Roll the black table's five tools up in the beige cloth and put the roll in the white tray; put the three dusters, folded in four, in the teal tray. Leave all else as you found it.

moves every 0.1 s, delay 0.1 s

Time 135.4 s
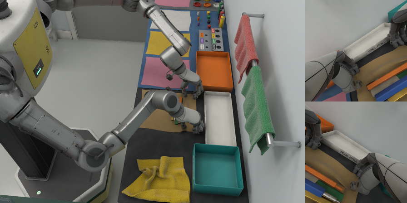C550 R544759425501600508599500489026t515530634i525574635m506571634r489573631e449721368 L549758470499600491401500511027t515471634i525428636m507428635r489427632e479672544

hold
Rt500498500i500499500 L500500499
Rm500504502
hold
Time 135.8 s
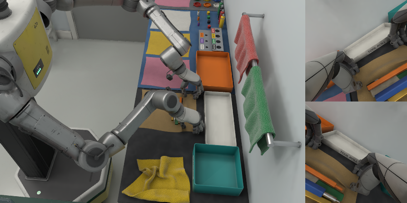C550 R544759425501600508599500489028t515529634i525573635m506573634r489573631e449721368 L549758470499600491401500511028t515472634i525428636m507427635r489427631e479672544

R500501500t500503500i500498500m500502501r500497500 L500500500
R501501500t501508498i499496499m500500501r500496500 L501500500m500498501
Rt501510498i499495499m500499500
R501501499t500508498r500498500 L501500499
R501500499t500502500i500499500r500498500 L501500499m499498502
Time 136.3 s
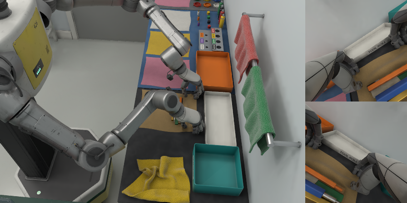C550 R544759425501600508599500489018t516536632i524569635m506571634r489569631e449720368 L549758470499600491401500511028t515472634i525428636m507428635r489427631e480672544

R501500499t499498501i500501500
R501500500t499497501m500502501 L500500500m500497502
Rt499497501r500499500 L501500500m500496502
R501500500
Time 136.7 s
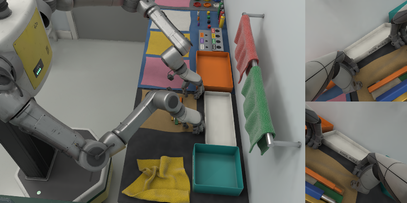C550 R545759425501600508599500489018t516535633i524569635m506570634r489568631e450720369 L550758470499600491401500511027t515472634i525428636m506429635r489427631e480672543

Rt499498501i501501501 L501501499
Rt499498501 Lm500495502
hold
Rm500501501r500499500 Lm501494502
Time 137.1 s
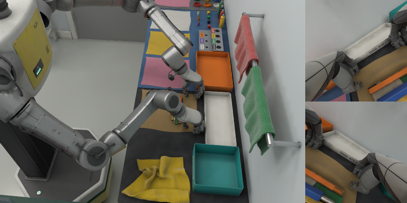C550 R545759425501600508599500489020t516534634i525570635m506571634r489567631e450720369 L551758470499600491401500511027t515472634i525428636m506429635r489427631e480672543

Ri500499500 Lm501493502
L499500500t500501500i500498500m501491502r500499500
R498499500499500499500t499497500i500501500m500502501r500502500 L498500500500500499500t500502500i500497500m501490501r500498500
R497498500498501498500t499494500i500504500m500504501r500507500 L497499500500500498500m500491501r500498500
R496497500498501497500t499493500i500506500m500504501r500509500 L496498500499500498500m500493501
R496497501498500497500m500503500 L497497500499500498500
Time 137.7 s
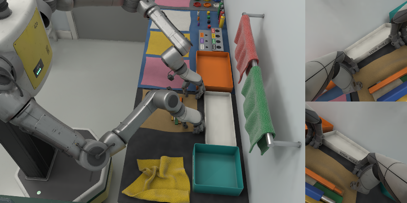C550 R545758425503600506599498488026t515530634i525572635m506573635r489570631e449721369 L550758470501600491401502511034t515473634i525425636m507421636r489425631e479672544

R496498501r500504500 L497498500m500501500
Lm500505499
R498499500 L497499500m500506499
R497499500 L498499500
